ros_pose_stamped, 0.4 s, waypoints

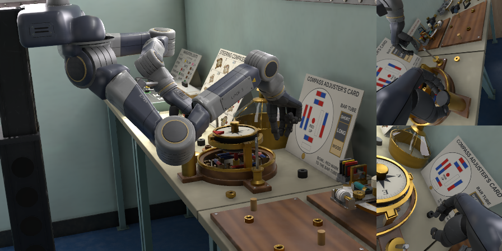R 573 -250 150, 0 -1 -100, 81 58 0, 21, tips 15 29 124, 23 65 126, 6 65 125, -10 40 66, -22 39 60. L 346 -98 133, 2 1 -100, -71 70 0, 31, tips 14 -23 125, 24 -69 126, 6 -70 126, -10 -43 56, -22 -41 51. Base. Camera -53 -1599 588, 25 93 -26, 96 -28 -6
right_pose: {position: {x: 0.5732, y: -0.2502, z: 0.1498}, orientation: {x: 0.458, y: 0.889, z: -0.003, w: 0.001}}
right_gripper: {position: 0.0214}
right_thumb: {thumb_x: 0.0152, thumb_y: 0.0288, thumb_z: 0.1240}
right_index: {index_x: 0.0234, index_y: 0.0651, index_z: 0.1258}
right_middle: {middle_x: 0.0059, middle_y: 0.0653, middle_z: 0.1249}
right_ring: {ring_x: -0.0098, ring_y: 0.0399, ring_z: 0.0662}
right_little: {little_x: -0.0215, little_y: 0.0386, little_z: 0.0597}
left_pose: {position: {x: 0.3455, y: -0.0984, z: 0.1332}, orientation: {x: -0.385, y: 0.923, z: 0.002, w: 0.010}}
left_gripper: {position: 0.0313}
left_thumb: {thumb_x: 0.0142, thumb_y: -0.0234, thumb_z: 0.1247}
left_index: {index_x: 0.0243, index_y: -0.0693, index_z: 0.1257}
left_middle: {middle_x: 0.0061, middle_y: -0.0700, middle_z: 0.1258}
left_ring: {ring_x: -0.0097, ring_y: -0.0431, ring_z: 0.0558}
left_little: {little_x: -0.0218, little_y: -0.0414, little_z: 0.0507}
base: {forward: 0.0000, left: 0.0000, turn_left: 0.000}

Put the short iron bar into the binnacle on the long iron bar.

right_gripper: {position: 0.0212}
right_thumb: {thumb_x: 0.0153, thumb_y: 0.0288, thumb_z: 0.1240}
right_index: {index_x: 0.0233, index_y: 0.0650, index_z: 0.1258}
right_ring: {ring_x: -0.0098, ring_y: 0.0398, ring_z: 0.0662}
right_little: {little_x: -0.0213, little_y: 0.0386, little_z: 0.0597}
left_pose: {position: {x: 0.3549, y: -0.0857, z: 0.1481}, orientation: {x: -0.419, y: 0.908, z: 0.004, w: 0.009}}
left_gripper: {position: 0.0421}
left_thumb: {thumb_x: 0.0143, thumb_y: -0.0182, thumb_z: 0.1245}
left_index: {index_x: 0.0241, index_y: -0.0759, index_z: 0.1256}
left_middle: {middle_x: 0.0062, middle_y: -0.0752, middle_z: 0.1256}
left_ring: {ring_x: -0.0097, ring_y: -0.0421, ring_z: 0.0597}
left_little: {little_x: -0.0218, little_y: -0.0404, little_z: 0.0537}
